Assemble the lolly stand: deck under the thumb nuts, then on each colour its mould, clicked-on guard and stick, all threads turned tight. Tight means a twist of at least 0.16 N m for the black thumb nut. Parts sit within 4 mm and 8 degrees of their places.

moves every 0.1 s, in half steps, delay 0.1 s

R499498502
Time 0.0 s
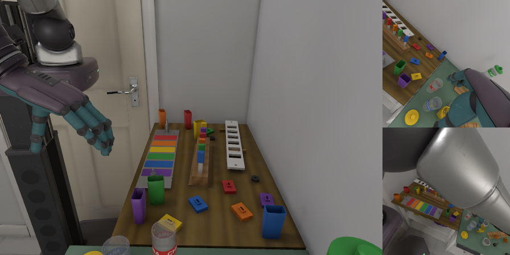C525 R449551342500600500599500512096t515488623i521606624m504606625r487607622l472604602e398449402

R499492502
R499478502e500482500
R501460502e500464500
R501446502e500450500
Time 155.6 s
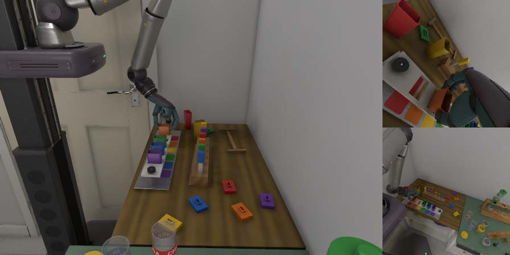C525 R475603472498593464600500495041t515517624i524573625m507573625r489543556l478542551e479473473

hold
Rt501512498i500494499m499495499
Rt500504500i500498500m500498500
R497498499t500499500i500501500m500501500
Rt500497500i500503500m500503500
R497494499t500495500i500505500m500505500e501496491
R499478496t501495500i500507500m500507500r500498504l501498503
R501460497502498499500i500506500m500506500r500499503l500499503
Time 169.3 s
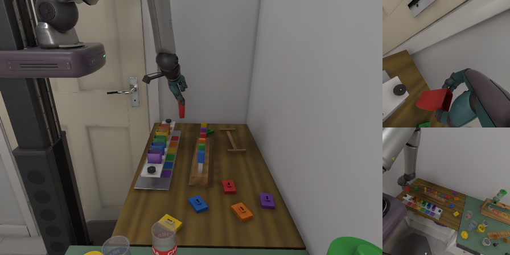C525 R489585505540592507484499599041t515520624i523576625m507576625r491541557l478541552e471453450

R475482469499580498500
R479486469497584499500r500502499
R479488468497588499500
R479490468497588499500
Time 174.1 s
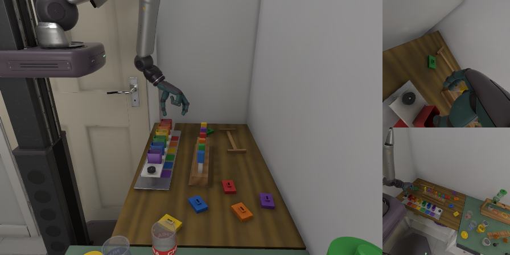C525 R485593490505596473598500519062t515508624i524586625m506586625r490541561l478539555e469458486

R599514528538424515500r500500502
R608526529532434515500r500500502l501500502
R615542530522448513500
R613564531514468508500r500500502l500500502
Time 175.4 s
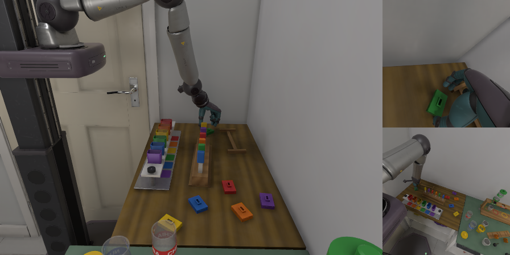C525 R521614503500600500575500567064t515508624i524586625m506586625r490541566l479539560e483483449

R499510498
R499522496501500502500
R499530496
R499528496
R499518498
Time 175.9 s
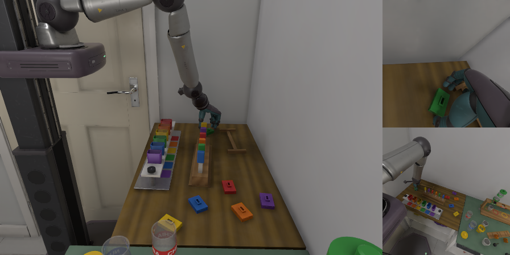C525 R521618502499600500575500567064t515508624i524586625m506586625r490541566l479539560e483488448

R497508499t500506500i500494500m500494500
R498502501m500489500
Rt500506500i500495500m500494500
Rt500505500i500495500m500495500
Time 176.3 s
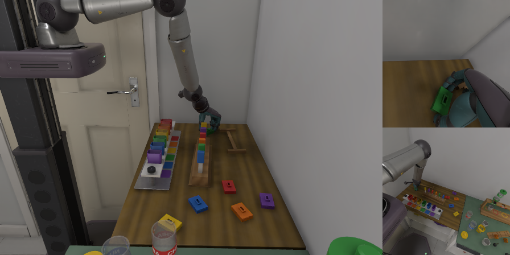C525 R521620503499600500575500567053t515512624i524581625m506579625r490541566l479539560e483489448

Rt500503500i500498500m500498500
Rt501512499i499495500m500494499r500500497l500500498
Rt501521497i499491499m500490498l501500497
Rt501523496i499490499m500489497r500500497
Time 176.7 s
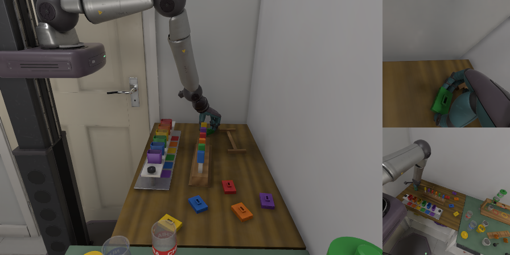C525 R521620503500600500575500567050t515514624i524579625m506579625r490541566l478539559e483489448

R497496497500502500500t501523496i499487498m499486497r500500497l501501497
R497478497500506500500r500500497
R495452493500512500500r500500497l500500498
R484420481500526500500t502524495r500500497l500500498
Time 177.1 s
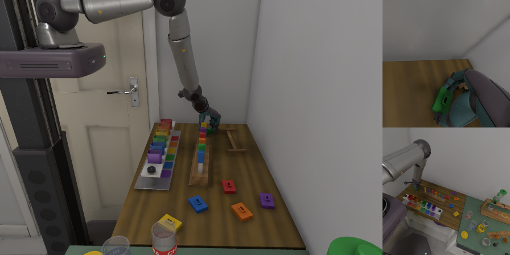C525 R521618502499600500576500565048t515515624i523578625m506577625r490541561l479540555e483485450

R466398462500544500500
R446392438500560500500r500501497l500501498e462370541
R429400418500570500500
R418416401498572501500
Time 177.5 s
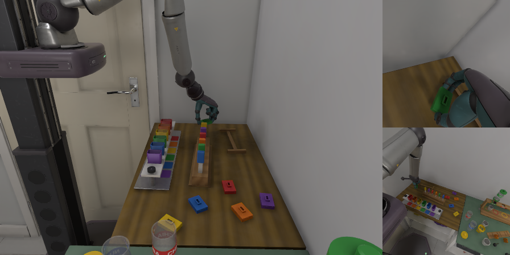C525 R514601495500600501591500542048t515515624i523578625m506577625r490541558l479540553e477463456

R411432393498570501500r499501498l500501499
R407444388498560501500
R404456385498546501500
R403464383498528501500
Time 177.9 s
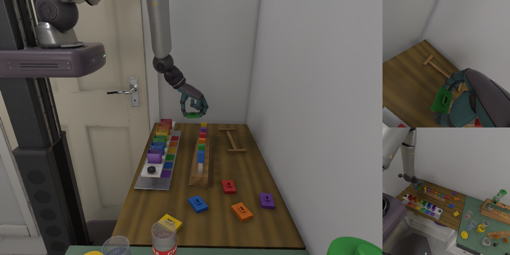C525 R501590479500600501600500506048t515515624i523578625m506577625r490542556l478541551e471452456

R402474381
R403484383
R406494391
R424506416e482518404
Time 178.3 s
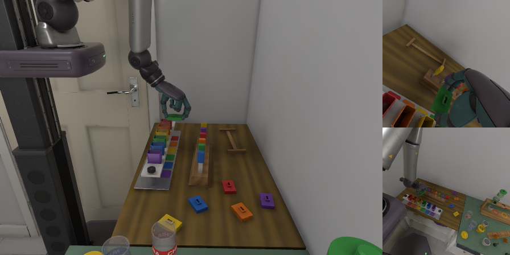C525 R482585456500600500600500493048t515515624i523578625m506577625r490542556l478541551e465448437

R448516445e493528428
R472516472e499524460
R487510490t500524495r500501500e502514484
Re501504497
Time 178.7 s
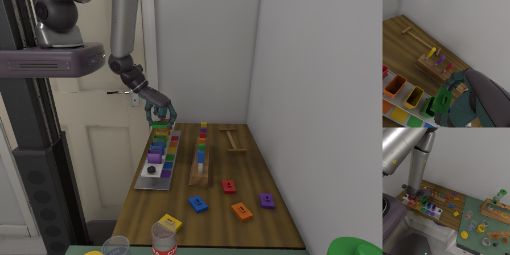C525 R473587446500600500600500494048t515515624i523578625m506577625r490542556l478541551e464451428

hold
hold
R502522506490498508500
R506544510480496514500
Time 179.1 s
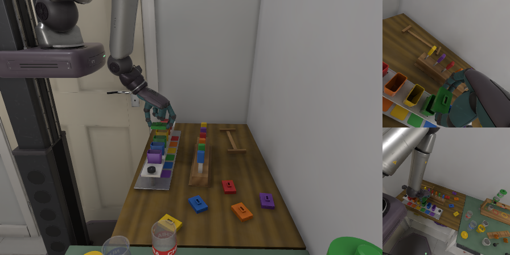C525 R473587446499600500600501494048t514515624i523578625m506577625r490543556l478541551e465452428

R507552512476496516500
R504542509481498512500
R499524503490500506500
R497512497
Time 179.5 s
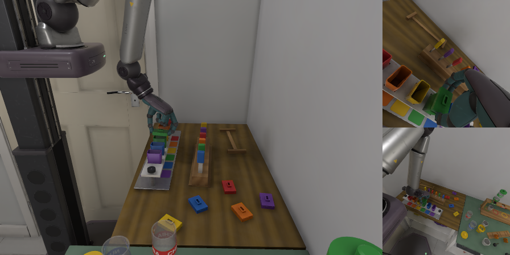C525 R474595447491599488600508495048t514515624i523578625m506577625r490543556l478541551e472457439

R493504494
R491502493
R491504493505500496500
R493508494512500491500t502524495
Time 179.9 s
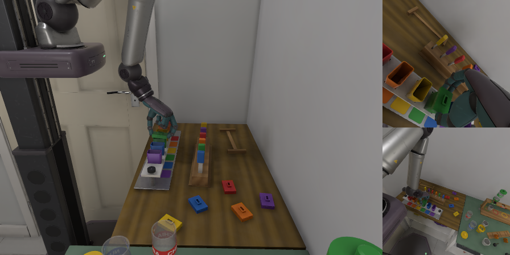C525 R473597447490599486599509495048t514515624i523578625m506577625r490543556l478541551e473459440

R493508494518500486500
R493506494524500484500
R494502496519500488500
hold
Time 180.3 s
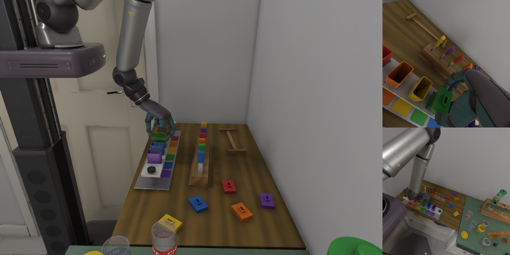C525 R473598446498600498600502495048t514515624i523578625m506578625r490543556l478541551e471465427

hold
R498500501
hold
hold
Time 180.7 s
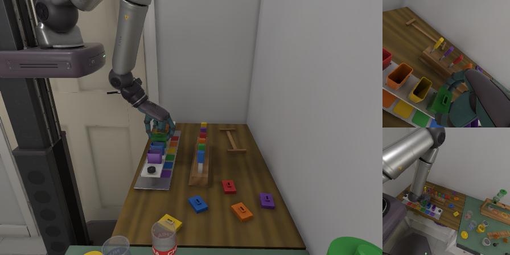C525 R473598446500600500600500496048t514515624i523578625m506577625r490543556l478541551e471465425

hold
R500502500
R501504502t502518497i499491499m500490497
R501504502t501506500i500497500m500497500
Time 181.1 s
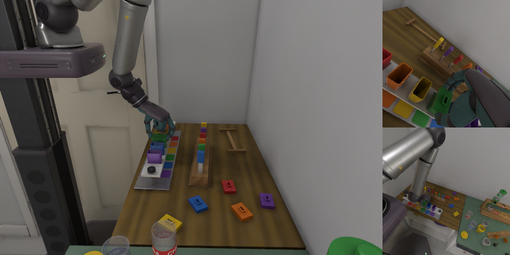C525 R473599446500600500600500495048t514515624i523578625m506578625r490543556l478541551e471466425

Rt500499500i500501500m500501500
Rt499497500i500503500m500503500
Rt499496500i500505500m500505500
Rt500496500i500506500m500506500r500499502l500499501
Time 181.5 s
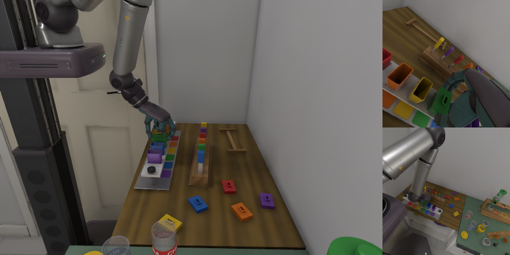C525 R473599446499600500600501495055t514511624i523581625m506581626r490543556l478541551e472466426

Ri500503500m500504500r500498506l501498505
Rt501499500r500499504l500499504
R499496498l500499503
R500482500t501501500r500500502l500500502
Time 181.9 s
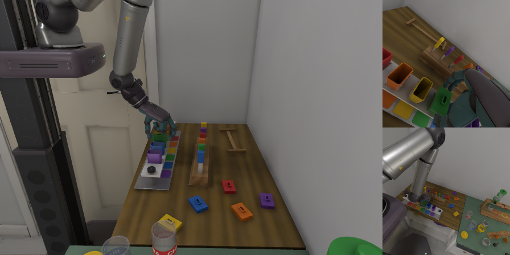C525 R473599446499600500600501495061t515509624i523584625m506584626r490541561l478540555e472466426

R500470500t500507500i500494500m500494500r500499505l501499504
R498472501t500512500i500488500m500488500
R498484501t500512500i500488500m500488500
R498496501t500502500i500499500m500499500
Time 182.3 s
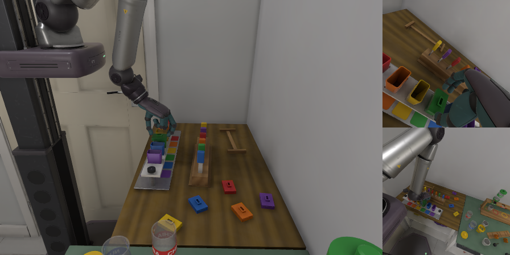C525 R473595446500600500600501495044t515517624i523576625m506576626r490540565l479539559e470461426

R500504500t501509498i500496499m500496498r500500499l500501499
Rt500503500i500495500m500495500r500500501l500501500
Rt500503500i500495500m500495500r500500501
Rt500498500i500501500m500501500r500500501
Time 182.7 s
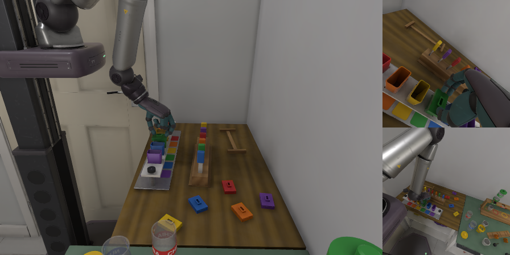C525 R473595446499600500600501495031t515524624i523569625m506570625r490540566l478540559e470461426

Rt500507499i500497499m500497499r500500499l501500499
Rt500502500i500499500m500498500r500499500l501499500
Rt500506499i500496499m500496499r500500499
Rt500498501i500502501m500501501r500500501l500500501
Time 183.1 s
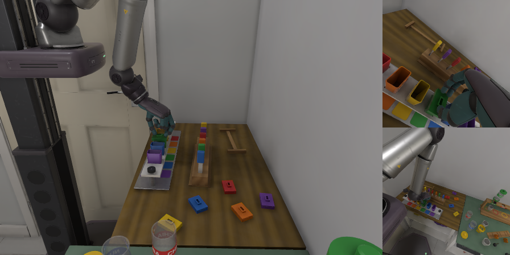C525 R473595446499600500600501495024t515528623i523567625m506567624r490540566l479539559e470461426

Rt500506499i500498500m500497499r500501499l500500499
R498500501t500497501i500502501m500501501r500500501l500500501
R498508501i501500500
R498518501i500501500l500500501
R497524499
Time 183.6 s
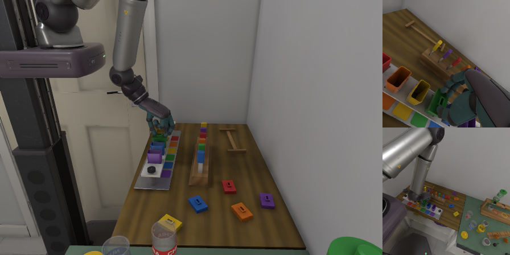C525 R473596446500600500600500495027t515526624i524568625m506568625r490540567l479539560e470462426

R497530499r500500499
R497530499
Rm501502501
Rt500503500m500499500l500500499
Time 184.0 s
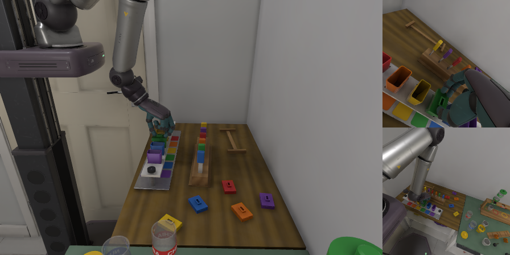C525 R473597446500600500600500496027t515525624i524568625m506567625r490540566l479539560e471463426

Rt501510498i500496499m500496499r500500498l500500498
Rt501518496i499493499m500492498r500500497l501500497
R497526499t502520494i499491498m500492497r500500498
R497514499t501514497i499494499m500498499l501500499
R497498497t500499500i500501500m500509502r500500502l500500501
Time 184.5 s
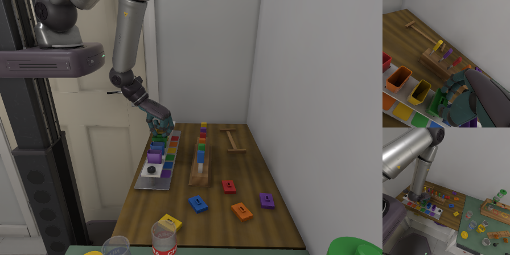C525 R473597446500600501600500495019t515530623i524569625m506560622r490540563l479539557e471463426

R500480496t500478502i500517501m500526503l500500502
R508460488t500474502i500520501m500524502
R529444465i500514500r500500501
R553442437t500493500l500500501
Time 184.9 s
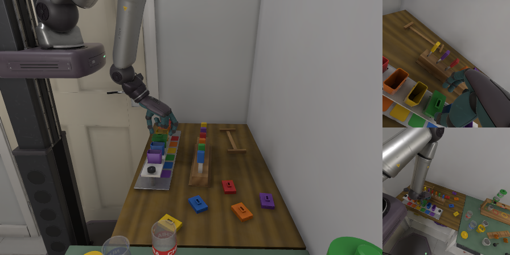C525 R475593445499600500600501495059t515511625i523585626m506584625r490540565l479539559e469459427

R575456411
R587470397
R593486393
R595494392499504498500
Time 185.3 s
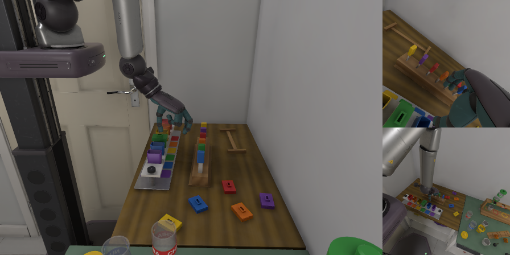C525 R488585430499600500600501496064t515507625i524586625m506586625r490540566l479539560e458447422

R593504393499516498500
R593510393499530498500
R592518395500548500500
R590526396500562500500
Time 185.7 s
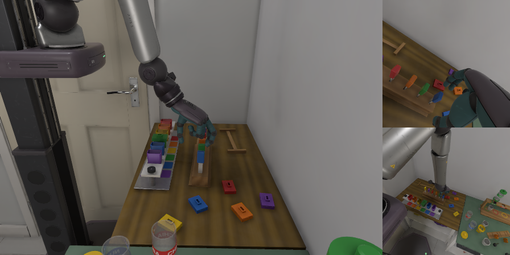C525 R505587410500600500599500484064t515507625i524586625m506586625r490540566l479539560e455449414

R589534399500574500500
R590542400497580499500
R585554404497582499500
R581564410497580499500
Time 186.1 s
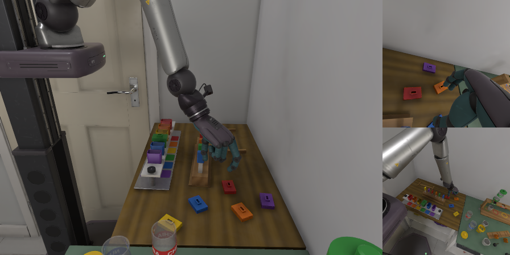C525 R522593391499600501582502442064t515507625i524586625m506586625r490540566l479539560e467459423

R572578425497572499500
R561586442495562498500
R541580467495546498500
R523564487496530500500
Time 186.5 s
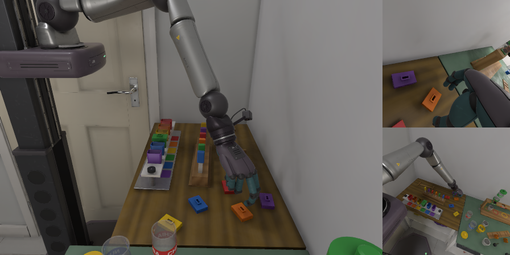C525 R534608377499600502550502413064t515507625i524586625m506586625r490540566l479539560e483486445

R507536497497516499500
hold
R497502499
hold
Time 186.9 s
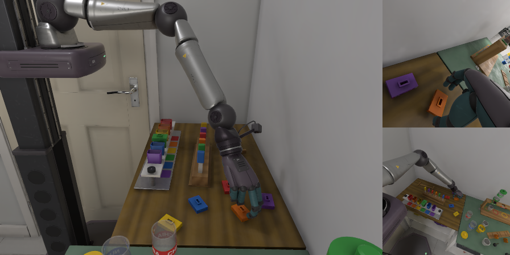C525 R536614377500600501541501409064t515507625i524586625m506586625r490540566l479539560e484503454

hold
hold
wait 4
R498510501
R498522501
